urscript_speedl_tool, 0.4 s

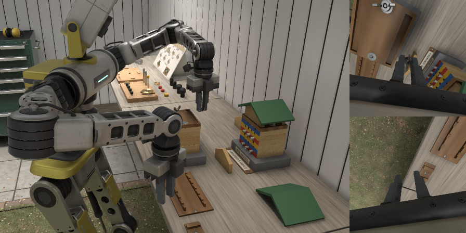R -15 533 695, 0 100 0, 60 0 80, 26. L 107 466 1129, 0 100 0, 88 0 47, 14. Base. Camera 666, 1 41 91, 100 -1 0

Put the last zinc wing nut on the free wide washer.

speedl(in_tool([0.000, 0.000, 0.000, 0.00, 0.00, 0.00]), a=5) # right
rq_move(194) # right
speedl(in_tool([-0.040, -0.181, -0.021, -0.01, 0.00, -1.33]), a=5) # left
rq_move(234) # left
set_base([0.000, 0.000, 0.000])
